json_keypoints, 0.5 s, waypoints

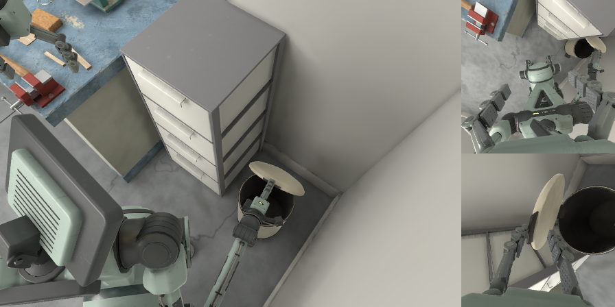R 283 -528 566, 70 -47 -54, -40 36 -84, 44. L 407 -29 1139, 0 0 -100, 0 -100 0, 116. Camera -40 -358 1624, 41 -4 -91, -12 -99 -1
{"right": {"points": [198.1, -472.3, 630.7, 295.4, -539.9, 593.3, 269.8, -516.9, 539.6]}, "left": {"points": [406.7, -28.9, 1259.4, 406.6, -97.0, 1139.5, 406.4, 39.0, 1139.4]}}

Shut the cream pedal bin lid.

{"right": {"points": [129.3, -419.4, 529.7, 229.1, -489.0, 505.0, 206.9, -471.3, 447.9]}, "left": {"points": [406.5, -28.9, 1259.5, 406.6, -97.1, 1139.6, 406.3, 38.9, 1139.4]}}
